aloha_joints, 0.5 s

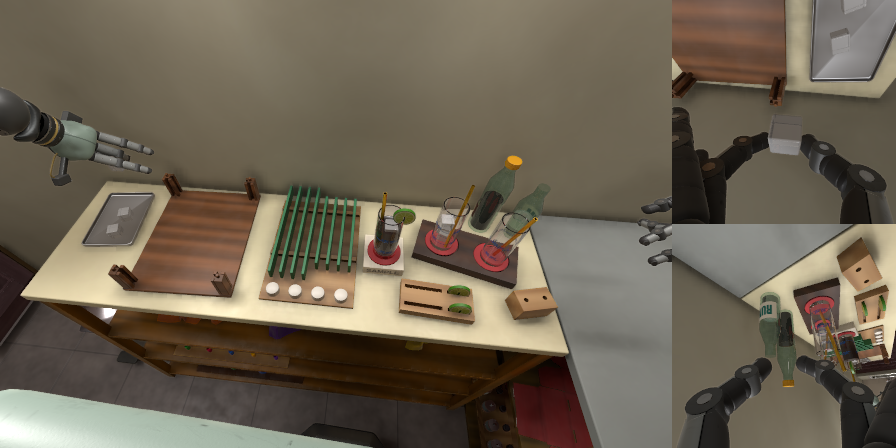R joints 106 67 -129 56 -45 58 -52, 603 -535 242, 35 60 -72, -87 50 -1, 23, tips 0 -21 145, 23 102 129, 0 20 147, -23 101 130. L joints 79 72 -80 63 -58 7 -8, 640 609 214, 50 -9 -86, 3 100 -9, 25, tips 0 23 144, 23 -92 138, 0 -19 146, -23 -83 143. Torso joints 863. Base. Head 8 52. Camera 130 10 722, 61 9 -79, 14 -99 0
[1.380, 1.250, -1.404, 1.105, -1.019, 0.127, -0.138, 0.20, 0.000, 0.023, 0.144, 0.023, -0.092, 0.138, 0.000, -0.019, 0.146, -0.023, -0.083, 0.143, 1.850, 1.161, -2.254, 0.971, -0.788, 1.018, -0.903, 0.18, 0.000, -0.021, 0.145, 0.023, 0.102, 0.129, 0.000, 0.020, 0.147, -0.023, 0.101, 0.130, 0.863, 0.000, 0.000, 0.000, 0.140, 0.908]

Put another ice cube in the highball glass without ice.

[1.423, 1.263, -1.448, 1.577, -1.013, -0.096, 0.259, 0.08, 0.000, 0.019, 0.143, 0.023, -0.092, 0.139, 0.000, -0.013, 0.144, -0.023, -0.083, 0.143, 1.859, 1.160, -2.258, 0.972, -0.795, 1.019, -0.905, 0.19, 0.000, -0.022, 0.145, 0.023, 0.102, 0.129, 0.000, 0.021, 0.147, -0.023, 0.103, 0.129, 0.860, 0.000, 0.000, -0.001, 0.143, 0.907]
